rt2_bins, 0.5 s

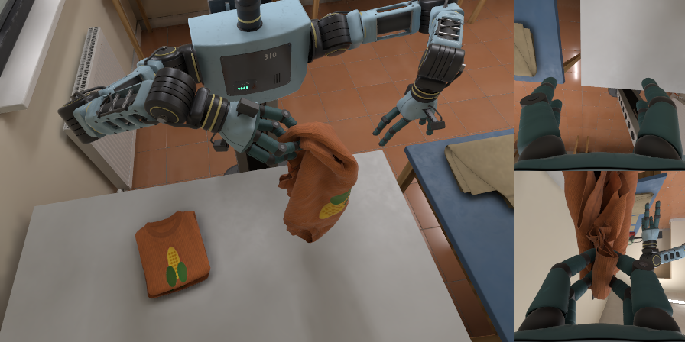R 501 -14 1318, 31 83 -46, -94 35 0, 4, tips 19 -8 132, 19 12 132, -19 9 132, -19 -9 132. L 380 335 1097, 0 0 -100, 0 -100 0, 112, tips 19 66 131, 19 -66 131, -19 -66 131, -19 66 131. Base. Camera 810 -125 1753, -53 7 -84, 23 97 -6

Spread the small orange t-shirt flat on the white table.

0 127 131 156 143 122 127 255 128 128 128 128 128 128 128 128 128 128 128 128 128 128 128 128 128 128 0 128 128 128 128 128 128 128 128 128 128 128 128 128 128 128
